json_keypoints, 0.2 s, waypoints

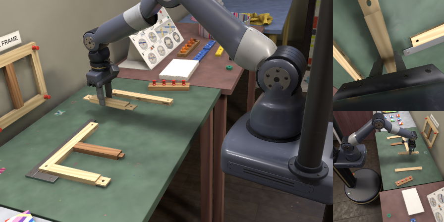R 655 46 70, 1 0 -100, -3 100 0, 30. Base. Camera -142 884 615, 48 -74 -47, -85 -52 -5
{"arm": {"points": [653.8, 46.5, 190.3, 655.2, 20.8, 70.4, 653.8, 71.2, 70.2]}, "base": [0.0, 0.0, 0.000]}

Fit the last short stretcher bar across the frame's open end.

{"arm": {"points": [603.6, 77.8, 189.6, 604.1, 67.6, 69.6, 602.5, 87.5, 69.6]}, "base": [-0.1, 0.0, 0.000]}
